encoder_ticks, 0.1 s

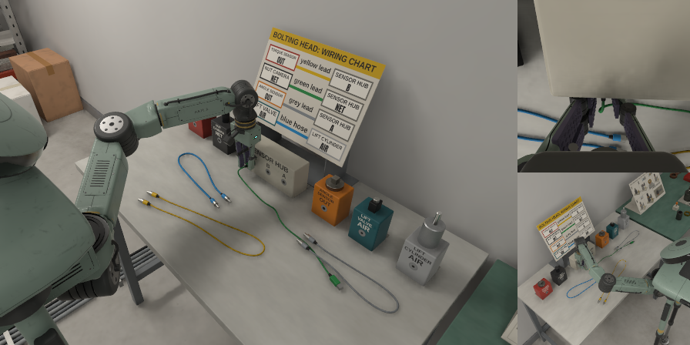R joints -50 108 88 78 -106 -93 -26, 812 94 58, 4 0 -100, -6 -100 0, 21. Torso joints 578. Base. Camera 92 -593 801, 59 52 -62, 67 -74 1
1478,3280,3054,2939,839,990,1753,21,578,0,0,2048

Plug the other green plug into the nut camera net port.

1478,3280,3053,2939,838,990,1753,28,578,0,0,2048
